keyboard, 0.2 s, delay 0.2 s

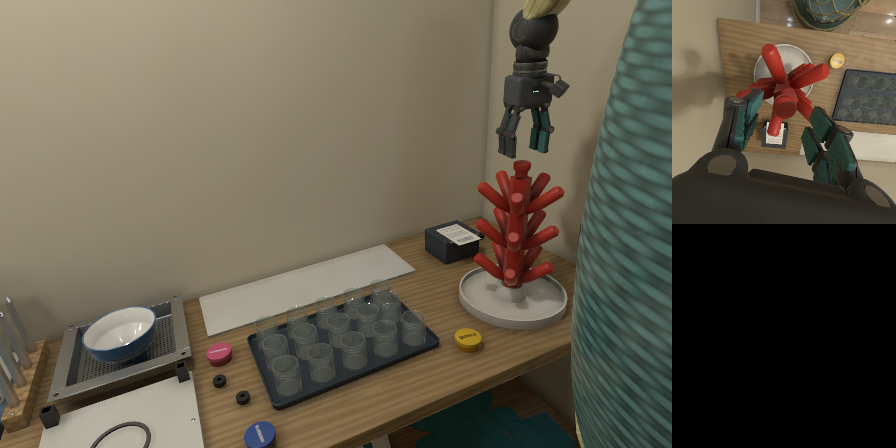R 378 281 925, 0 100 0, -98 0 -21, 62. Camera 673, -4 42 91, 100 9 0

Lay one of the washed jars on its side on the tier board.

> a12 r18 w11 i3 q4
